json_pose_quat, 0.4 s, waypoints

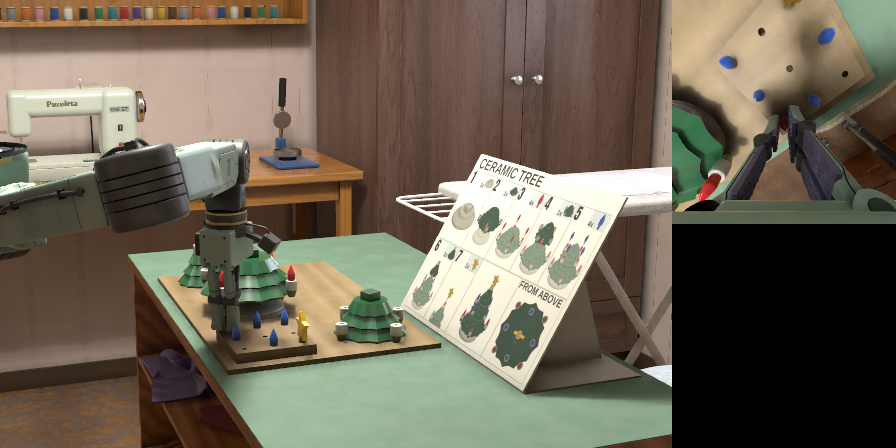R 575 -22 45, 0 0 -100, -71 -70 0, 10. Base. Camera 61 -1482 535, 42 88 -22, 90 -43 0
{"arm": {"position": [0.575, -0.022, 0.045], "rotation": [0.001, -0.922, 0.387, 0.000], "gripper": 0.010}, "base": [0.000, 0.000, 0.000]}

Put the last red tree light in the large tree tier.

{"arm": {"position": [0.578, -0.007, 0.105], "rotation": [0.002, -0.909, 0.416, -0.002], "gripper": 0.000}}
